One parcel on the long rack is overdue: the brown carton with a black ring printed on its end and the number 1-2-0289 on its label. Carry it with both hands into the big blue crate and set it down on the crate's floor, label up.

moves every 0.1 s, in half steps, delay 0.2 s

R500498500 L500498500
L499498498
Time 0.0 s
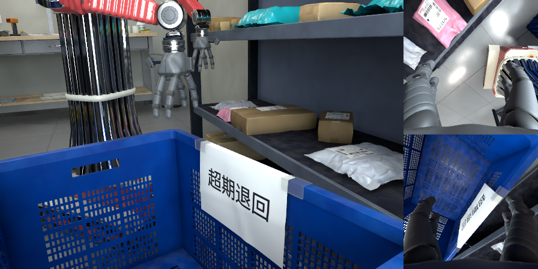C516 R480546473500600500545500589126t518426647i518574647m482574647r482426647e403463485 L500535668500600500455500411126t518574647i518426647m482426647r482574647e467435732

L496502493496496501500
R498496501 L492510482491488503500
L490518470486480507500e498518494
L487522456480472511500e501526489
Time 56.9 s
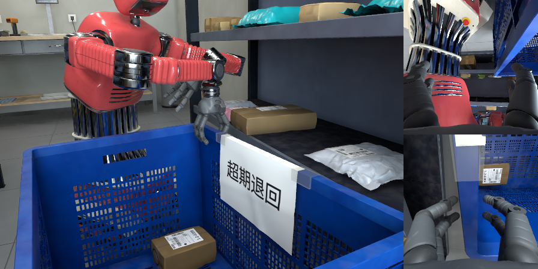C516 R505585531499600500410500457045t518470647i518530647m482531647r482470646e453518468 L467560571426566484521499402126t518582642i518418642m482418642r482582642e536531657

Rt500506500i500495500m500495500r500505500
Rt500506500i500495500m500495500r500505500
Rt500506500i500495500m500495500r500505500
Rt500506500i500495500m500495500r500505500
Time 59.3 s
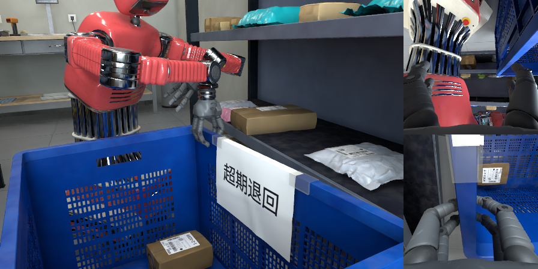C516 R501586523499600501410499456009t518484646i518510645m482510645r482487646e447517462 L467560571426566484521499402126t518582642i518418642m482418642r482582642e536531657

R470492451
R469492452
R465492455497500499500
R464492455
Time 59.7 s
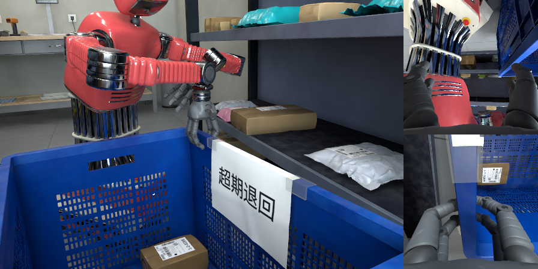C516 R496586516499600501411499455009t518484646i518509645m482509645r482486646e440516458 L467560571426566484521499402126t518582642i518418642m482418642r482582642e536531658

R466492463497500499500
R470492468497500499500
R474492473
R482492479
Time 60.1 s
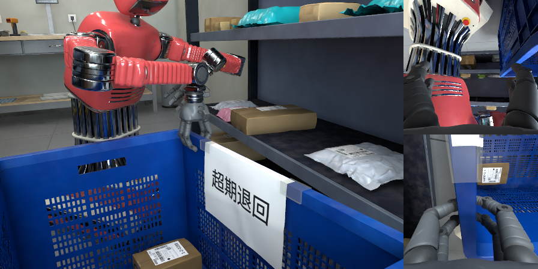C516 R491586512499600501412499453009t518484646i518509645m482509645r482486646e432516455 L467560571426566484521499402126t518582642i518418642m482418642r482582642e536531658

R496492489497500499500
R509492497
R511492501499502496500
hold
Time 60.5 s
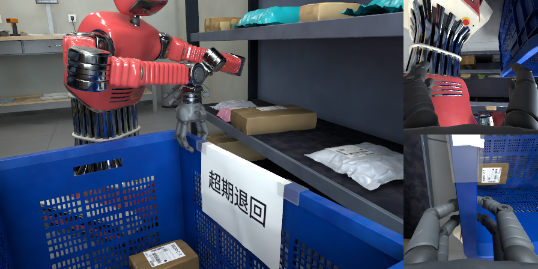C516 R488586510498600500412498452009t518485645i518510645m482510645r482487645e430516454 L467560571426566484521499402126t518582642i518418642m482418642r482582642e536531658

Rm500460471r500540472
hold
Rt500522488i500468480m500468480r500532481
R504496499501500497500t500508497i500488495m500488495r500512495
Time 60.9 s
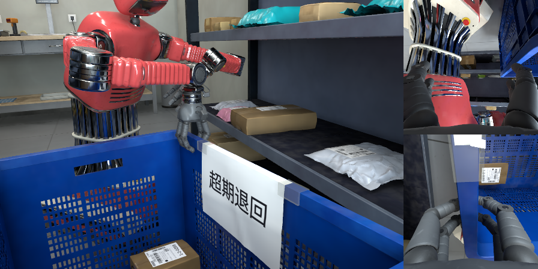C516 R489586510498600500412498453009t518486645i518511645m482511645r482488645e431516454 L467560571426566484521499402126t518582642i518418642m482418642r482582642e536531658

R501500497500500500500t500499500i500500501m500500501r500501500
R501500497500500500500i500499500r500499500
Rt500499500i500500499m500500499
Ri500500499m500500499r500499500
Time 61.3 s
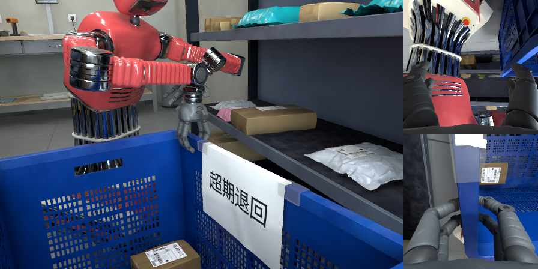C516 R489586510497600500412497453013t518484645i518513646m482513646r482487646e431516454 L467560571426566484521499402126t518582642i518418642m482418642r482582642e536531658

Rt500497500i500501499m500502499r500498500
Rt500493500i500508500m500508500r500491500
R500492500t500489501i500515500m500515500r500487500
R500476500t500487501i500517501m500516501r500486501
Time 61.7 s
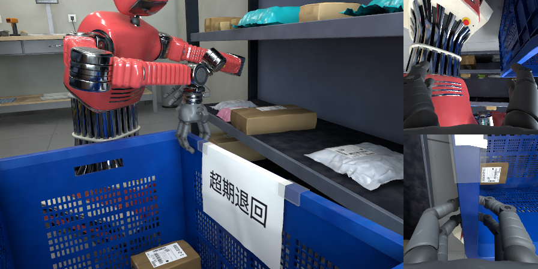C516 R489586510497600500412498453016t518482645i518515646m482515646r482485646e431516454 L467560571426566484521499402126t518582642i518418642m482418642r482582642e536531658

R500454500t500487501i500515501m500514501r500486501e501474497
R500424500t500487501i500512501m500512501r500487501e501458497
R500404500t500488500i500511500m500511500r500487500
R498408501t500490500i500509500m500510500r500490500
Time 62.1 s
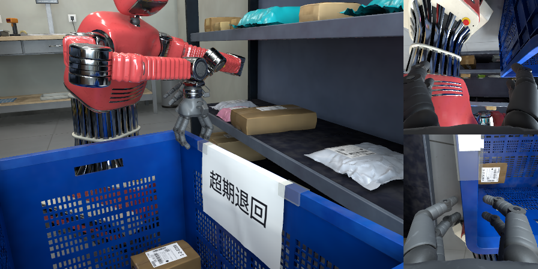C516 R490580510498600500412498453049t518467647i518532647m482532647r482469647e431513454 L467560571426566484521499402126t518582642i518418642m482418642r482582642e536531658

R498428501t500495500
R500452500t500499500
R500466500
R498482501i500501500r500499500
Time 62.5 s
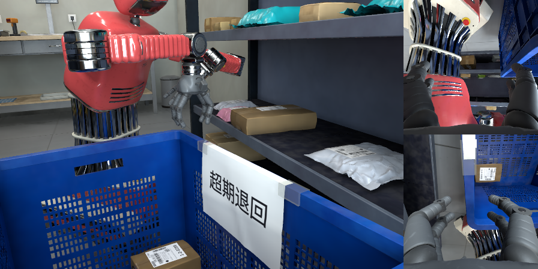C516 R489564510498600500412498453069t518456647i518541647m482542647r482459647e431505453 L467560571426566484521499402126t518582642i518418642m482418642r482582642e536531658

hold
hold
hold
hold
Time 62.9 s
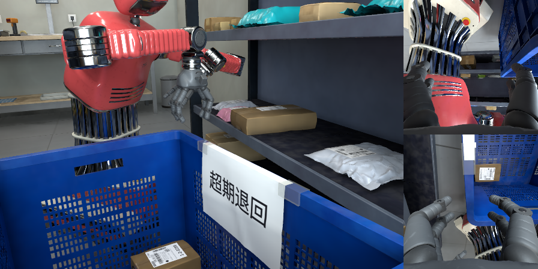C516 R489560510498600500412498453069t518457647i518543647m482543647r482458647e431503454 L467560571426566484521499402126t518582642i518418642m482418642r482582642e536531658

hold
hold
hold
hold
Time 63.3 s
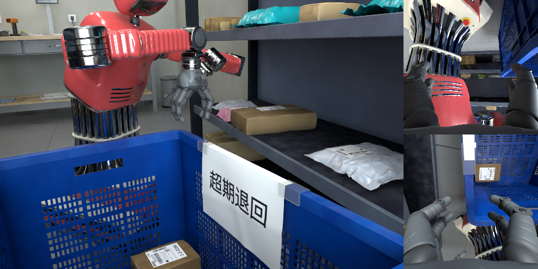C516 R489560510498600500412498453070t518457647i518543647m482543647r482457647e431503454 L467560571426566484521499402126t518582642i518418642m482418642r482582642e536531658

hold
hold
hold
hold
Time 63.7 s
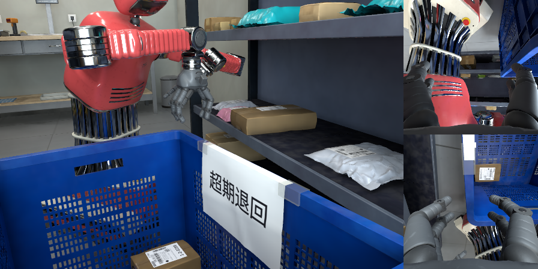C516 R489560510498600500412498453070t518457647i518543647m482543647r482457647e431503454 L467560571426566484521499402126t518582642i518418642m482418642r482582642e536531658

done
